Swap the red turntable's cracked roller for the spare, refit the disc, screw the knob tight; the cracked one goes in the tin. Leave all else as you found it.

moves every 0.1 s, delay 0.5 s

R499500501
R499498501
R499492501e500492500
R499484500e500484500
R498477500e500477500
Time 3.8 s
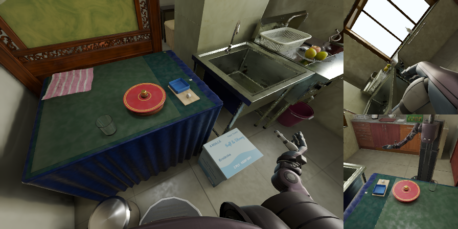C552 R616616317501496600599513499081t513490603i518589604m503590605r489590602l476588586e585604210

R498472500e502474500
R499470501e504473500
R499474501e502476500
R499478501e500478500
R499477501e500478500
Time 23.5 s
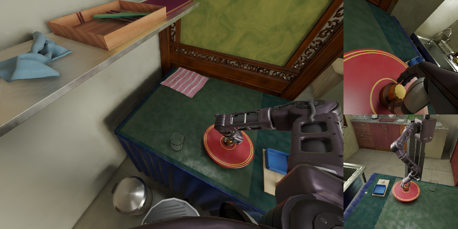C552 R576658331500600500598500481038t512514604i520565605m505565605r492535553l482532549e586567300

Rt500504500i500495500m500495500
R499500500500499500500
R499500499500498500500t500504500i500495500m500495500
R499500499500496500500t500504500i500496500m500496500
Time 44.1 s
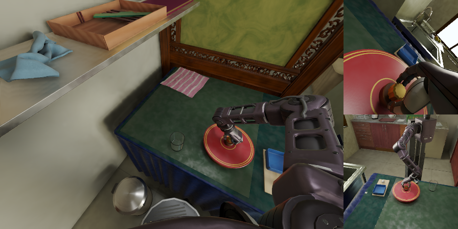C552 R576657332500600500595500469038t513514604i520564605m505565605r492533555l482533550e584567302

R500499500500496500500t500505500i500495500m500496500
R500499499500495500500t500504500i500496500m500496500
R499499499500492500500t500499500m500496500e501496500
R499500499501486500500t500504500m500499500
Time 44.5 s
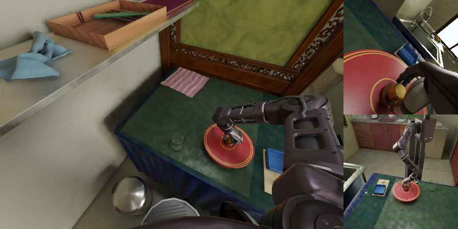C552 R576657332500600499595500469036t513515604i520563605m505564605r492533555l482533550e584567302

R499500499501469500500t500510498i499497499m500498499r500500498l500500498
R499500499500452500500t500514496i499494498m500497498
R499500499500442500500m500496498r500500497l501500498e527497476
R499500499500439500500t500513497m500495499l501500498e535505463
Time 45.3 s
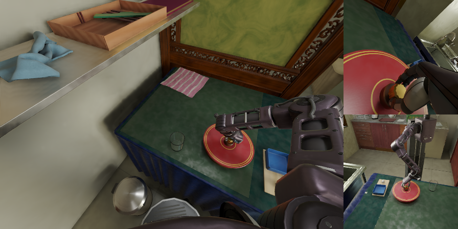C552 R576657332500600499592500538025t514520604i520558605m505559604r492533553l482533548e590564297

R500499500500438500500t499513497r500500498l500501498
R500499500500439500500
R500499500500438500500
R500499501501438501500t499513497r500501499l500501499e494489515
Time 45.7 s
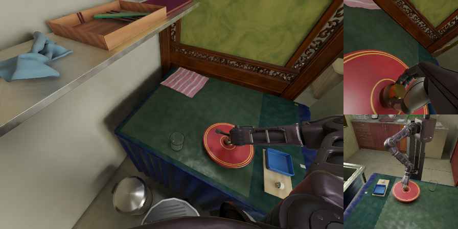C552 R576657332501600500535500594025t514520604i519558605m505558605r492533551l482533546e602565281

R500498502501438501500e490498520
R500499501500439500500e488511520
R500499500499440499500
R500499500499439499500i500495498m500496498r500501499e478518529
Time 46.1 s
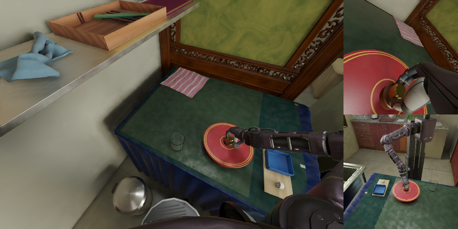C552 R575657332501600500455500589025t513520604i519558606m505558605r492533549l482534544e606561275

R500499501499439500500
R499499501500439500500
R498498501500440500500
R498498501500440500500
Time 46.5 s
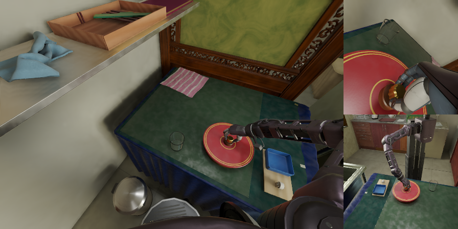C552 R576657332500600501404500528025t512520604i520557606m505559605r492534548l482535543e602563282

R498498500500439499500t501512497i499493499m500494498r499501499e462507532
R498499500500442499500e463498529
R498498501500462499500
R498498500500483500500
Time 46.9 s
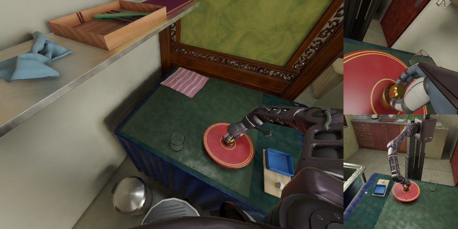C552 R576656332499600501409500458025t512521604i520558605m505559605r492535547l482535543e591569295

R499499499
hold
hold
R484491493500512499500
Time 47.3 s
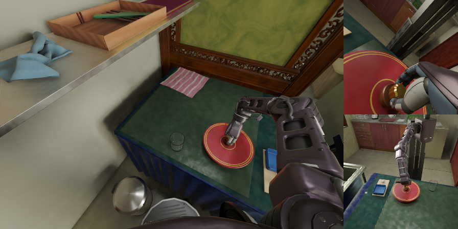C552 R576656332500600500461500408025t512521604i520558605m505559605r491536547l482535543e578569305

R470484485500523499500e527477486
R456484477500531500500e535480478
R452491473500532500500t502514496i499495498e534494473
R449496474500533501500e528502474
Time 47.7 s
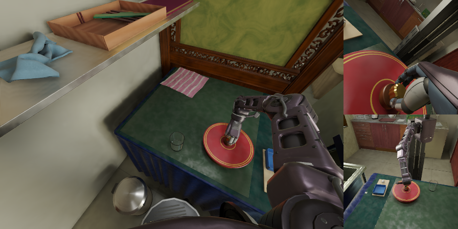C552 R576656332499600500462500407025t512521604i520558605m505559605r491536547l482535543e577569305

R449498475500533501500e523502476
R448498475500533501500e516499483
R448501474500533500500e511499488
R453510476500533500500t501512497i499493498e505506493
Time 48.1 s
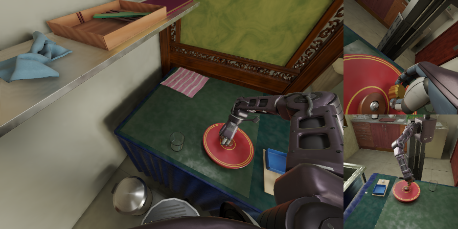C552 R563652325501600500433500426025t512520604i520557605m505559604r491536547l482535543e589563298

R460522479500533501500e500516496
R475535487500529501500e495524499
R486544493500524501500
R495548498500519501500
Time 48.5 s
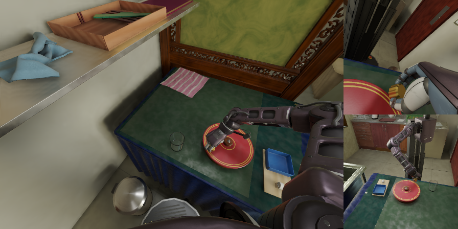C552 R541652315501600500406501465025t513521604i520558605m505559604r491536547l482535543e595563292

R498544499500516501500
R500534499501510500500
R499521498
R499510499
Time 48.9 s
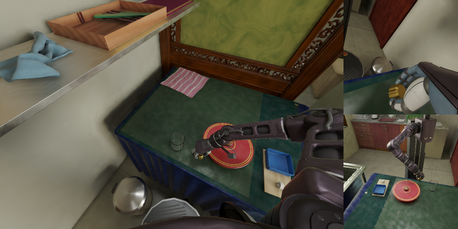C552 R533666310501600499400501500025t513521604i520558605m505559604r491536547l482535543e593570292

R499503499
hold
Rt500513497i499494499m500497500
hold
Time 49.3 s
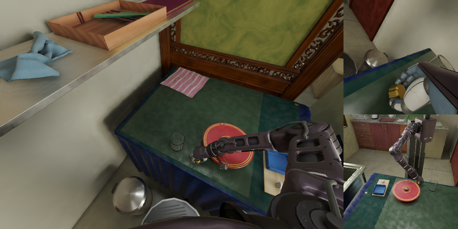C552 R533678310500600500401500512025t513521604i520558605m505559604r491536547l482535543e590581290

hold
Re503506492
Re505510487
R499501500e506513483
Re506514483
Re505515482
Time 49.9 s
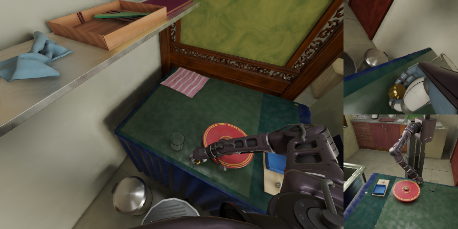C552 R533678310500600500401500512025t514520604i520558605m505558604r491536547l482535543e590582290

Re504515481
Re503516480
Re502517480
Re500517480
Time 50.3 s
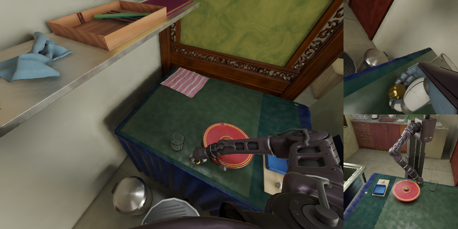C552 R532679310500600500401500511025t514520604i520557605m505558604r491536547l482535543e592586285

Re499518479
Re497518479
Re495520478
Re493520478
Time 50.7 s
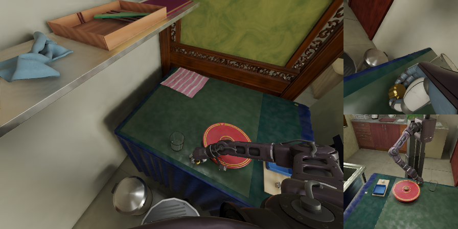C552 R533678311500600500401500512025t513520604i520557605m505558604r491536547l482535543e594592277

Re491521478
Rt499513497e489522477
Rt499511498e486523477
R499500500t500505499i500498499m500499500
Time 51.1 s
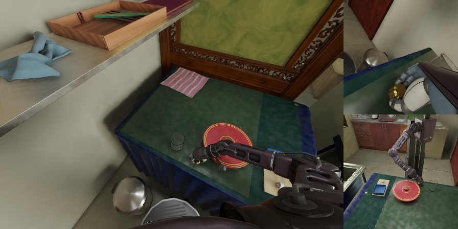C552 R532678311500600500401500512025t513520604i520557605m505558604r491536547l482535543e593598269

Rt501499500i500501500m500501500e494508492
R500499500t501497500i500503500m500503500
Rt501496500i500505500m500505500
R499492500t500486500i500515500m500515501r500500502l500500501
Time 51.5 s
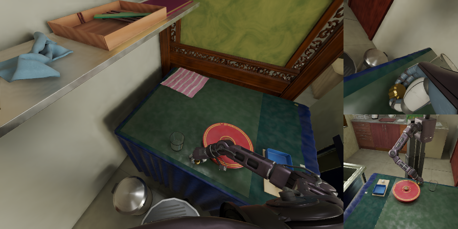C552 R532678311500600500401500512025t513520604i520557605m505558604r491536547l482535543e589607261

R499483500m500512501r500499503l501498503
R499466500502502499500t499490500m500508501r500498506l500498504
R499452499504504499500m500503500l500499502
R503443501506506498500r500500503l500500501
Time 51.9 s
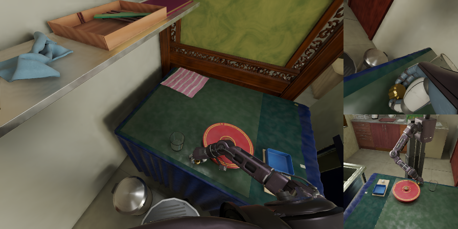C552 R533678310500600500401500512031t513517604i520561605m505562604r491536547l482535543e588608259

R508443503507508498500r500501503l501500501
R523455510509509497500r500500502
R538473518510510497500l500500501
R549489524511511497500r500500501l500500501
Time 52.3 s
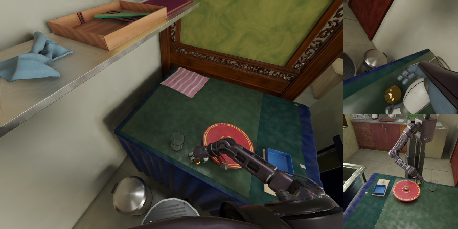C552 R533667310501600503401501514057t513504604i520574605m505574605r491534552l482533547e593603258

R553497526511511497500l500500501
R554500526511510496500l501500501
R554500526510510496500l500500502
R551504525510511496500e506487497
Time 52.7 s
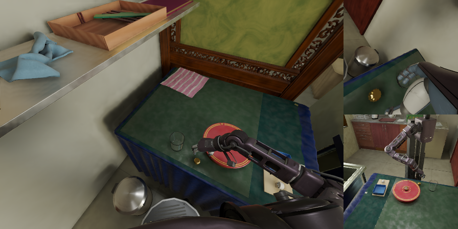C552 R539650313505599512403502524058t512504604i520574605m505575605r491534555l482533548e603591255

R545509523510510496500l500500501e502496497
R531509515508507497500
R514505507
R502501501
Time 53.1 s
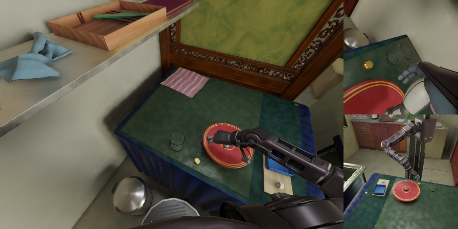C552 R559649324511596525407501537058t512504604i520574605m505575605r491534555l482533549e608582252

hold
hold
hold
hold
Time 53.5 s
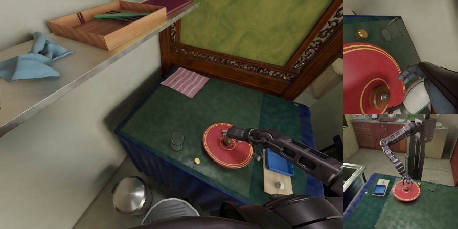C552 R575651331518592534412500548058t512504604i520574605m505575605r491534555l482533550e608581251

R498500500
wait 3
R498510500
R498521500
R497528500
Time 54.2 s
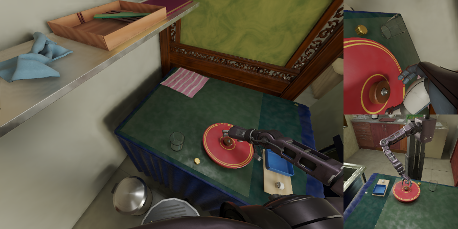C552 R575651332519592534412500548058t512504604i520574605m505575605r491534555l482533550e608581251

R497527499
R497518499
hold
hold
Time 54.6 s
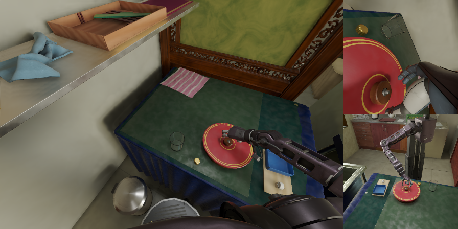C552 R575656332518592534412500548058t512504604i520574605m505575605r491534555l482533550e607584251

hold
hold
hold
R500499500
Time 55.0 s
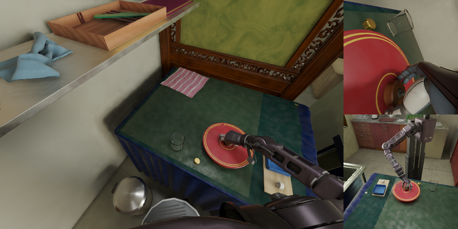C552 R575663331518592534412500548058t512504604i520574605m505575605r491534555l482533550e604590251

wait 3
Rt500506500i499493500m500494500
Rt500503500i499498500m500499500
R499500500t501510500i499495500m500495500r500500499l501500499
Rt500505500i500495500m500495500r500499500l501500500
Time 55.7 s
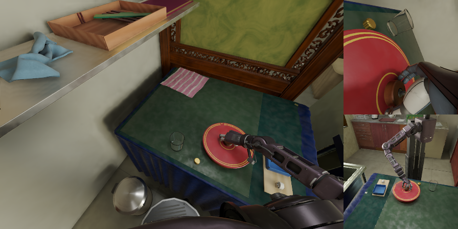C552 R575662331519592534412500548058t512504604i520574605m505575605r491534555l482533550e604590251

Rt500504500
Rt500498500i501500500m500495500
Ri500501500m500495500
Rt500509499i500496500m500497499r500501499l500500499
Rt501520497i499491499m500494498r500500498l500500498
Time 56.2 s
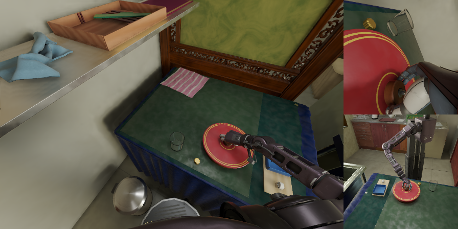C552 R575662332519592534412500548047t513510605i519569605m505570605r491534555l482533550e604590251

Rt502527494i499488498m500491497r500500497
Rt502524495m500490497l501500498
Rt502525494i499487498m500487497r500500498l501500498
Rr500500498
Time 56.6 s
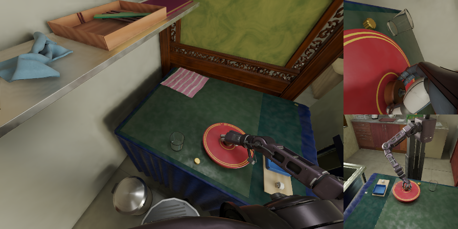C552 R575662332519592534412500548045t513509605i520567605m505566605r491533555l482533550e604590251

Rr500500498l500500498
R499498499
R499490499r500500498l500500498
R499482500
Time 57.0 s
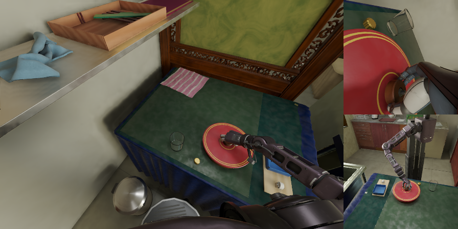C552 R575662332519592534412500548041t513512604i520566605m505566605r492533553l483533548e604590251

R498476500
R497473501r500501498l500501499
R492471507500501500500
R484472516500502500500
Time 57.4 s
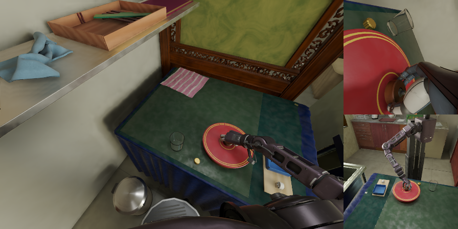C552 R575662331519592534412500548041t513512604i521566605m505566605r492533551l482533546e604589251

R473481528500503500500
R464491537500503500500
R458497543500503500500
R457498544500503500500
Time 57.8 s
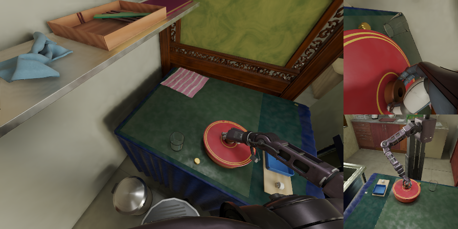C552 R575653332519592534412500548041t513512604i521566605m505566605r492534549l482533544e607583251

R458498543501503500500
R458498543501503500500
R458498543501503500500e459516541
R458498542500503500500e458509541
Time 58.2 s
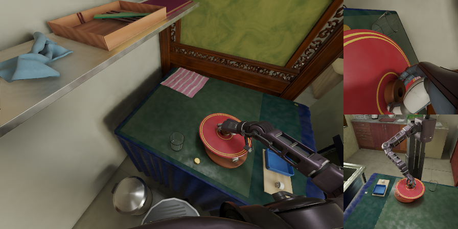C552 R563647345520592533414500552041t513512604i521566605m505566605r492534548l482534544e599594260

R459499542500503500500e456505540
R460501541501503500500e454501538
R464511537501503500500
R469523530501503500500
